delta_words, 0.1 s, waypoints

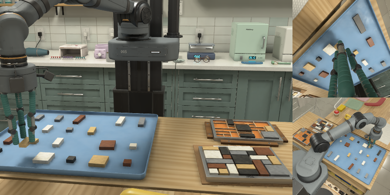R -340 339 726, -1 100 -1, -100 -1 9, 31. Base. Camera 406, 0 30 95, 100 0 0

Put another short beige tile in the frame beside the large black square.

R right 75 up 9 away 18 tipaway 1 ccw 10 close 30 B500500500
